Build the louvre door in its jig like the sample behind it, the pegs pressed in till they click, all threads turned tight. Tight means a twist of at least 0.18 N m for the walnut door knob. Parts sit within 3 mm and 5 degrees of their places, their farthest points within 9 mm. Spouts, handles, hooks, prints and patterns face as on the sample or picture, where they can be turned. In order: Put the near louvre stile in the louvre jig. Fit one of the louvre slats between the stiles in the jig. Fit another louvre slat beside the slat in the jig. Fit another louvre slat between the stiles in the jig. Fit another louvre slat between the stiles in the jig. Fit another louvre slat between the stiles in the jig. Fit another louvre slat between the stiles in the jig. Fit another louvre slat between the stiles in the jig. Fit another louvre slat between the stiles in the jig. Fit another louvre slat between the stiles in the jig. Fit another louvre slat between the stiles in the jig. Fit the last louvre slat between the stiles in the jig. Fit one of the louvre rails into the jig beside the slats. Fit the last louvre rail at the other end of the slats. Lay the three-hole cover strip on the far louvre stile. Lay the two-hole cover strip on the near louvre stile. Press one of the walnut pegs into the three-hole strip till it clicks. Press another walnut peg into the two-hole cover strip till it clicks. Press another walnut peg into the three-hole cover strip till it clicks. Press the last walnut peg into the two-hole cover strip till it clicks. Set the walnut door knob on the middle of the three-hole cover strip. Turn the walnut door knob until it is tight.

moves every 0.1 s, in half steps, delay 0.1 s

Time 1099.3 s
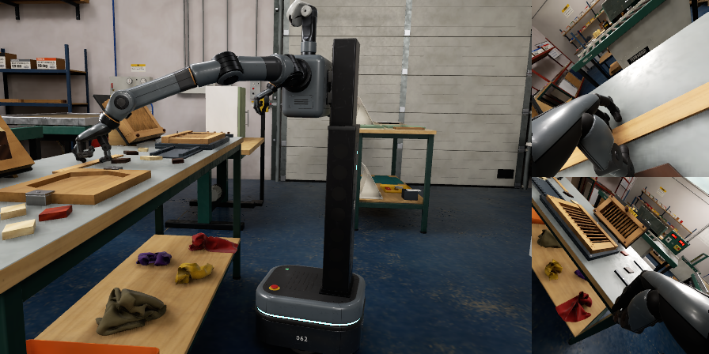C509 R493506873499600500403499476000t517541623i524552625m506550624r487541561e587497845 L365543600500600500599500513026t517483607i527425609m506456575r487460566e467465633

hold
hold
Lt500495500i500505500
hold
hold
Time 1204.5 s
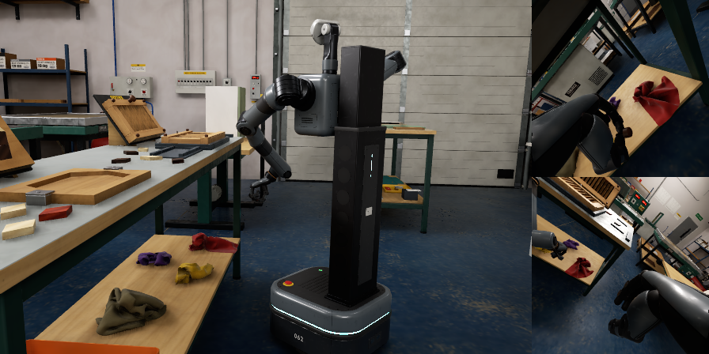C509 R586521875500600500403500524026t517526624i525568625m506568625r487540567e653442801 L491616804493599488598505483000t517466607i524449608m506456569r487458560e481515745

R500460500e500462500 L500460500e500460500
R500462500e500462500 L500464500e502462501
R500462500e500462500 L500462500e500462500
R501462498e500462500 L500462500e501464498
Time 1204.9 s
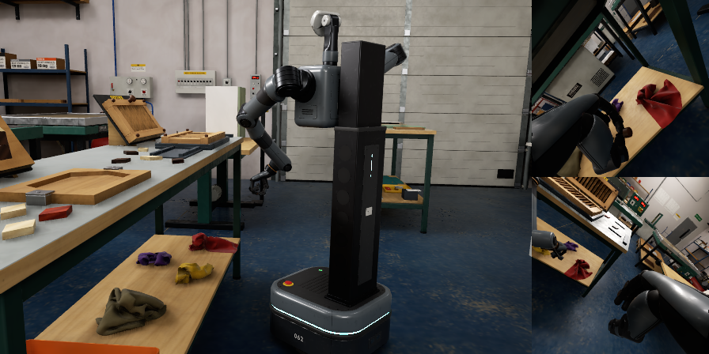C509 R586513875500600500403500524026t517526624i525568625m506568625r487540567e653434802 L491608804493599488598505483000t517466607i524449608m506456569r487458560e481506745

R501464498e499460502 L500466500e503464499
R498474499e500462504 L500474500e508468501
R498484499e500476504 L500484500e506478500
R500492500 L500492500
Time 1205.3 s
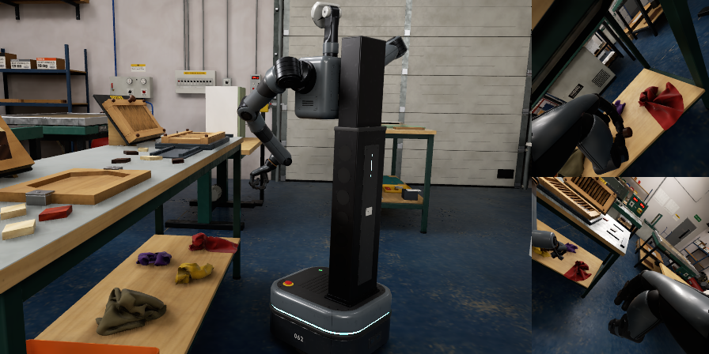C509 R586506875500600500403500524026t517526624i525568625m506568625r487540567e653425802 L491601804493599488598505483000t517466607i524449608m506456569r487458560e482499745

hold
hold
hold
hold
L500478504503500497500
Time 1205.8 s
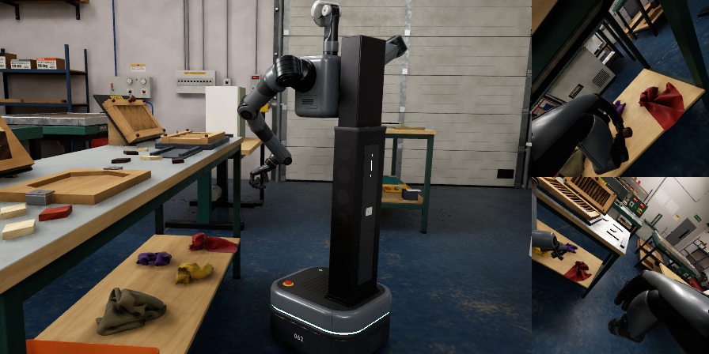C509 R586506875500600500403500524026t517526624i525568625m506568625r487540567e653424802 L491601804493599488598505483000t517466607i524449608m506456569r487458560e482498745

L498456510506500496500
L496432516511500494500
R496498498 L496416520514500493500e453446489
R479496498497500501500 L495406524515498491500e454440490
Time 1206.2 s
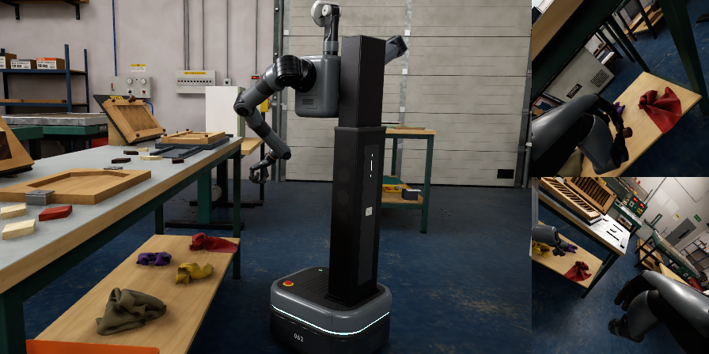C509 R586506875500600500403500524026t517526624i525568625m506568625r487540567e653424802 L491593807496600493599503483000t517466607i524449608m506456569r487458560e477493744

R458496498495502502500 L495404522515498491500e457444484
R432494496492504503500 L495404522515500491500t500498500i500503499e461448480
R410492493490504504500 L495404524515500491500t500497499m500500499e465448479
R397490492487504505500 L493406523515500491500e471452481
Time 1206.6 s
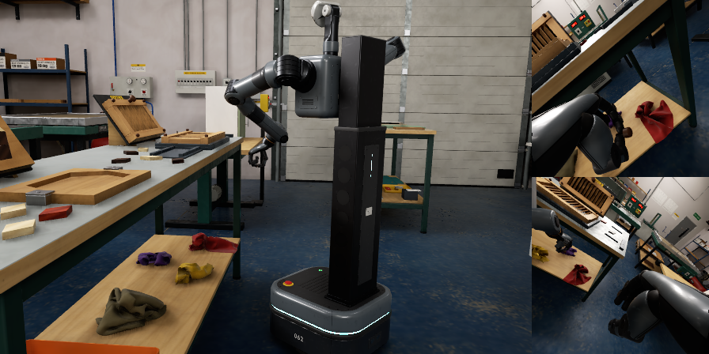C509 R578505874499600496403500526026t517526624i525568625m506568625r487540567e651425806 L490572812502600504599498484000t517466607i524449608m506456569r487458560e467480740

R393492492487506505500 L495406522515500491500i500503498e472456478
R393490492487506505500 L495406522515500491500m500499499r500500499e475456477
R395490493487506505500 L495406524515500491500i500502499e479458478
R396490494488506508500 L492408525515500491500r500501500e482462480
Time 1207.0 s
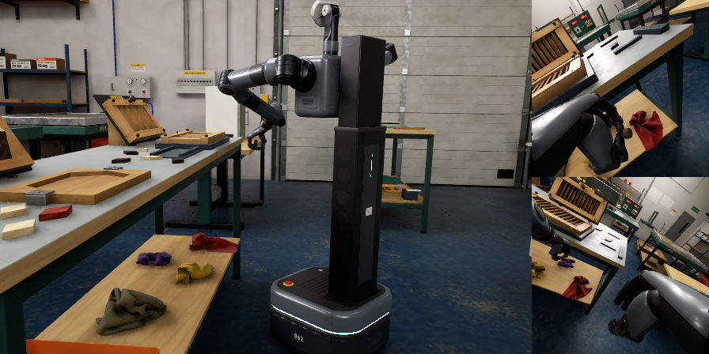C509 R554503872495599486404499529026t517526624i525568625m506568625r487540567e646432819 L489551817509598516598494484000t516466607i524449608m506456568r487458560e461470735

R395492493488506508500 L487410525516500492500m500500501e482466475
R394490491487506505500 L474416531519500491500r500500501e483468473
R393490492487506505500 L458428533518498488500e483476469
R391490492489506506500e434556551 L442442536521498487500e482484465
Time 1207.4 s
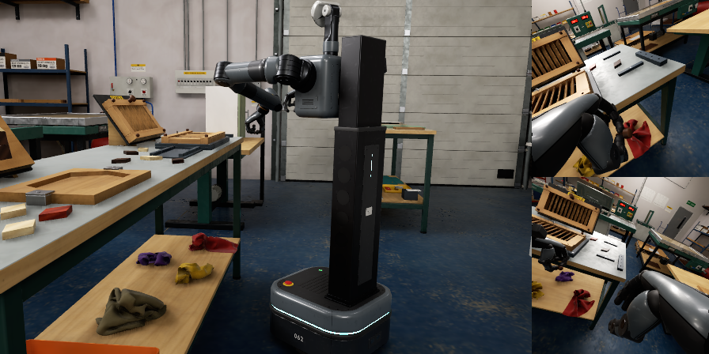C509 R531501871490597477406499534026t517526624i525568625m506568625r487540567e637446833 L486531824516595528598489483000t516466607i524449609m506456568r487459560e457462730

R393492492489506506500 L431456536521500487500e482492465
R393490492486506507500 L422470537520500489500e486500471
R394494491486506507500 L420484536519500491500e490512476
R395492493489506506500 L420492536519500491500e493514480
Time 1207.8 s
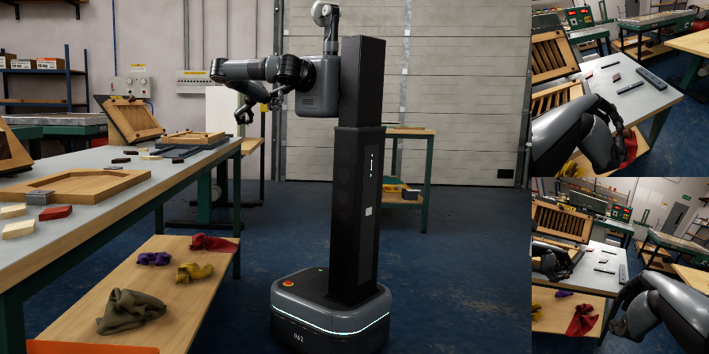C509 R508499869485594468407499538026t517526624i525568625m506568625r487540567e621457843 L472521833524588541597482481000t516466607i524449609m506456568r487459561e454460723

R395494491489506506500 L418494535519500491500i500503498e495512485
R394492491487506505500 L419498534517498490500t501496499i500504498m500500499r500500499
R395492493487506505500 L421504528517498490500
R395492493489506506500 L427516520514500493500m500500498r500500498
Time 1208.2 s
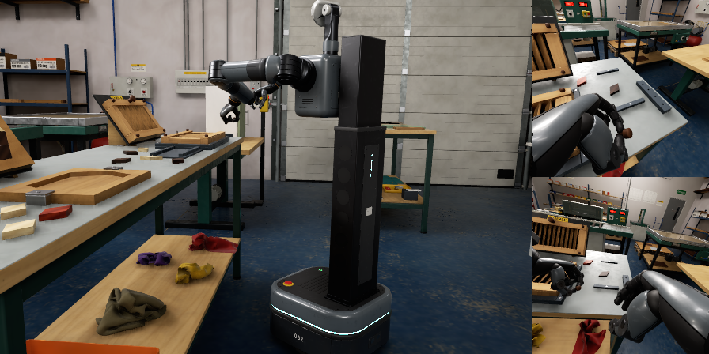C509 R484497867480589459409499542026t517526624i525568625m506568625r487540567e601463847 L454519841530580553595478479000t516466607i524449608m506456568r487459561e453463720

R395494493489508506500 L432526513510500496500m500500498
R396492494488508508500 L440528508510498496500
R399494493488506508500 L449528503508498497500r500499499
R410502487489504506500 L462524502505500498500e502508505
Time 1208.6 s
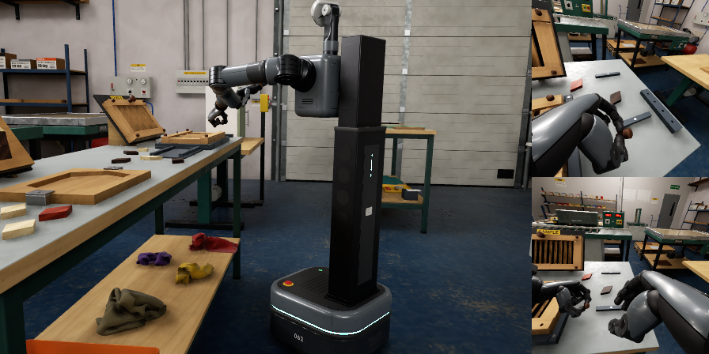C509 R461495865475584452411500546026t517526624i525568625m506568625r487540567e578466844 L439524845534573560594475477000t516466608i524450609m506456566r487459559e453469720

R425514482492504503500 L476514501t501497499i500502498m500500501r500500501
R451526482497504503500 L488506502503500499500
R473532480e485510489 Lm500500502r500501502
R488530482e499510497 Li500503499
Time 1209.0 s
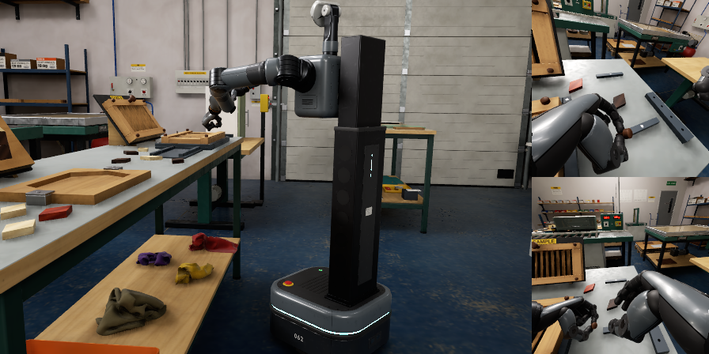C509 R444498861472580447412501548026t517526624i525568625m506568625r487540567e561467837 L433528845535571561594474476000t516466608i524449608m506456566r487458559e454470721

R493522486e498506499
R497512492
hold
R500500500 L499498497
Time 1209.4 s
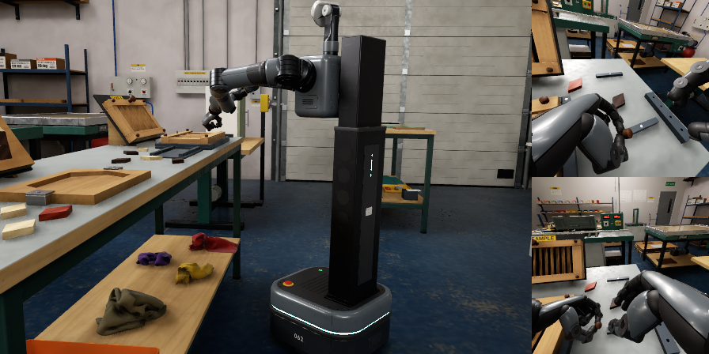C509 R442503858471580447412500548026t517526624i525568625m506568625r487540567e561468837 L434528845535570562594474476000t516466608i524449609m506456568r487459560e454470721

hold
R499500497
R497510492501502503500
R495520487501504503500
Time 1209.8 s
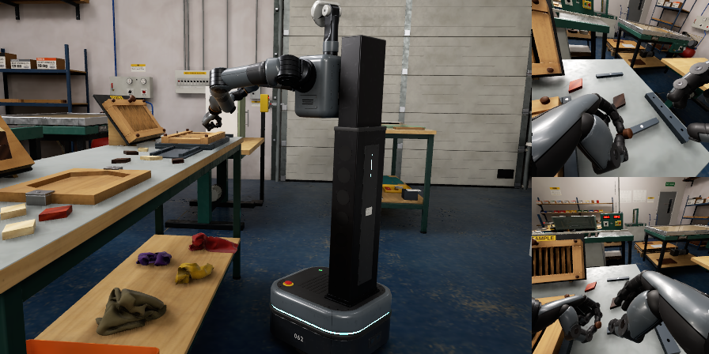C509 R442503858471580447413500549026t517526624i525568625m506568625r487540567e561469837 L433528845535570562594474476000t516466608i524449609m506456568r487459560e454470721

R495526485503504503500
R494526482502504505500
R493528480502504505500
R492526482502504505500
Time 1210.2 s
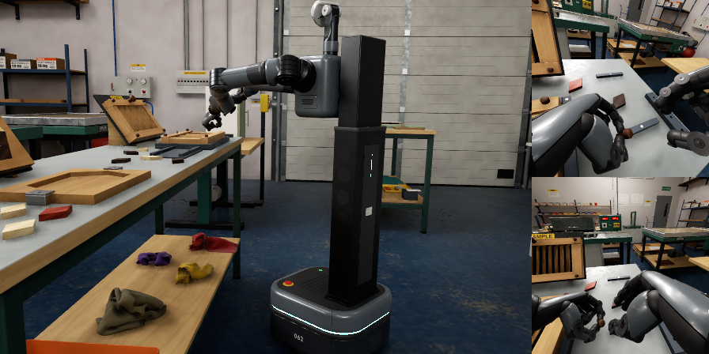C509 R440508854467580449414497551026t517526624i525568625m506568625r487540567e563472838 L433528845535570562594474476000t516466608i524449609m506456568r487459560e454470721

R494528482503504503500
R494526482503504503500
R493522484503504503500
R496520488501504503500
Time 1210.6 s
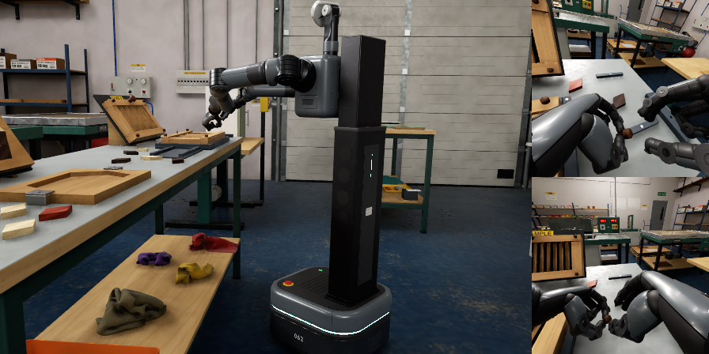C509 R439514851463580452416493553026t517526624i525568625m506568625r487540567e565475838 L433528845535570562594474476000t516466608i524449609m506456568r487459560e454470721

R499510493
hold
hold
R500500500
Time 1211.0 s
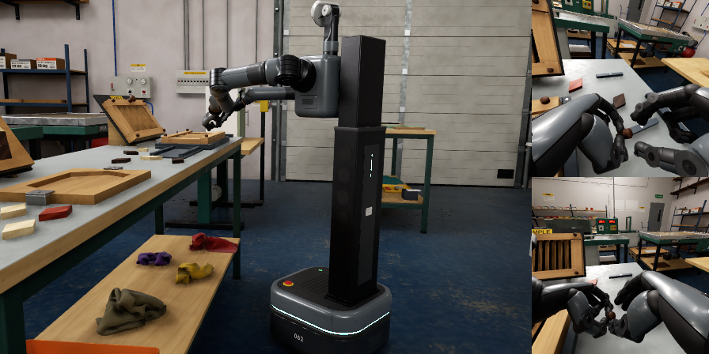C509 R438517849461579453417492555026t517526624i525568625m506568625r487540567e565477838 L433528845535570562594474476000t516466608i524449609m506456568r487459560e454470721

hold
R497504497
R495510491500498500500
R495512491
R495512491
R495512491
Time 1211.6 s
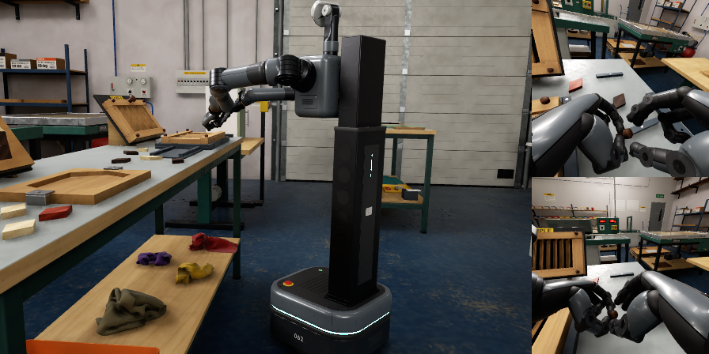C509 R437518848462579453416492554026t517526624i525568625m506568625r487540567e564478837 L433528845535570562594474476000t516466608i524449609m506456568r487459560e454470721

R494510493
hold
R499502497
Lt503497499i500503498
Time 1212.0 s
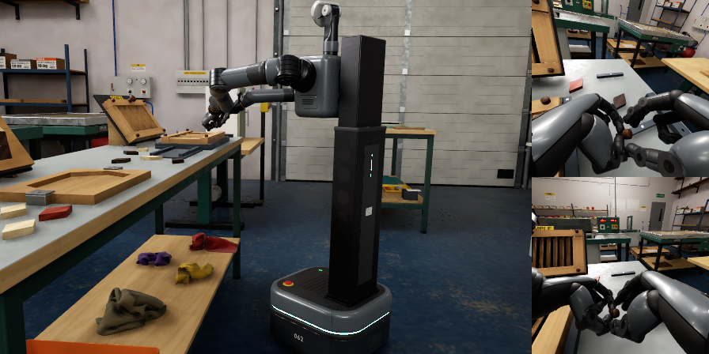C509 R436520847462580453416492554026t516526624i525568625m506568625r487540567e563478836 L433528845535570562594474476000t516466607i524449609m506456568r487459560e454470721

Li500504498
R499500497t501504500i500497500m500497500 Lt503495498i500505497m500500499r500500499
Rt501506500i500495500m500495500 Lm500500498
Rt501506500i500495500m500495500 Lr500499498
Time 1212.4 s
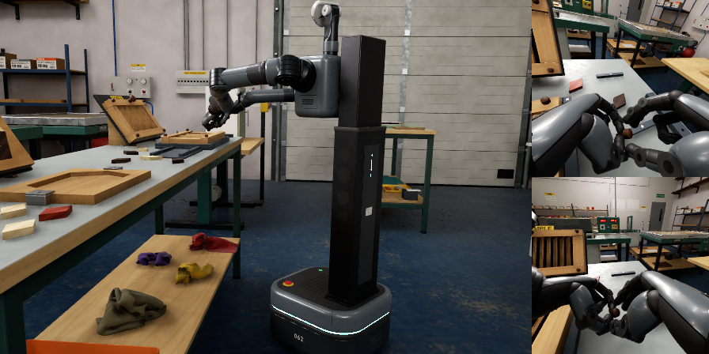C509 R436520847462580453416492554026t516526624i525568625m506568625r487540567e563479836 L433528845535570562594474476000t516466608i524450609m506456568r487459560e454470721

Rt501506500i499495500m500495500
Rt501506500i499495500m500495500
Rt502506500i499494500m500495500
Rt502507500i499494500m500495500
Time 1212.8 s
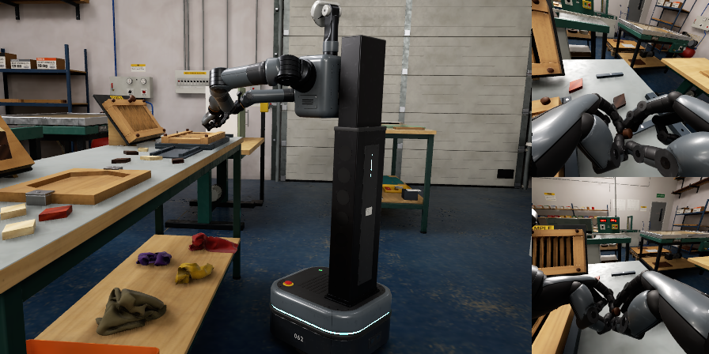C509 R436520847462580453416492554014t515531624i525561625m506561625r487540567e563479836 L433528845535570562594474476000t516465607i524450609m506456566r487458558e454470721

Rt502508500i500499500m500495500
Rt502503499m500495500
Rm500495500
Rt503508498i499493498m500499499
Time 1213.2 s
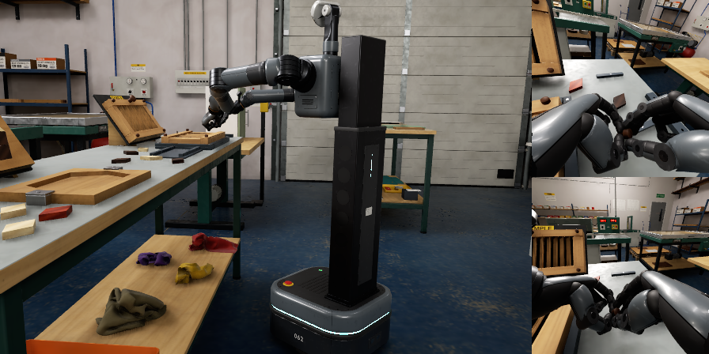C509 R436520847462580453416492554008t514534625i525560626m506556625r487540567e563479836 L433528845535570562594474476000t517465607i524450609m506456566r487458558e454470721

Rt503513497i499491498m500499498r500500498
Rt503516496i499490498m500498498r500500497
Ri499490497
Rt504513496r500500497
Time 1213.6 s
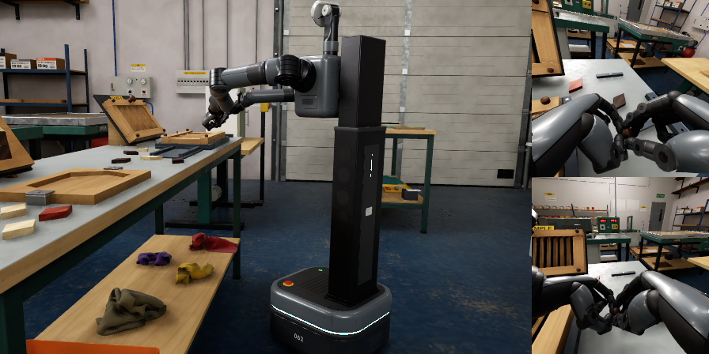C509 R436520847462580453416492554004t514536624i525560626m506553623r487540565e563479836 L433528845535570562594474476000t517465607i524450609m506456566r487458558e454470721

Rr500500497
Rt505512497
Rt504509498i499492498
Rt501503499i500497499r500500501
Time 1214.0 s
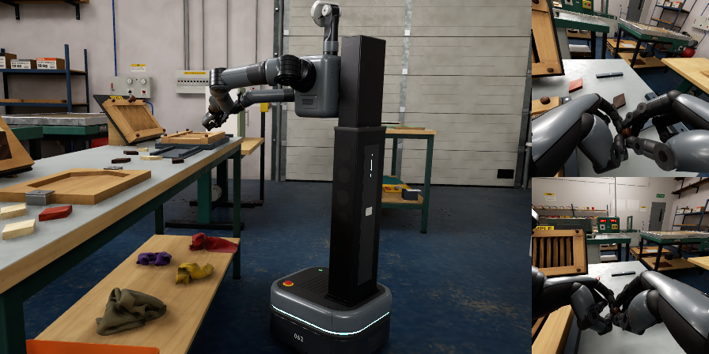C509 R436520846462579453416492554002t513537624i525560626m506551623r487540562e563479836 L433528845535570562594474476000t517465607i524450609m506456566r487458558e454470721

Rt500499500i500501500m500501500
Ri500501500m500502500
Rt500498500i500502500m500503500
Rt500498500i500502500m500503501
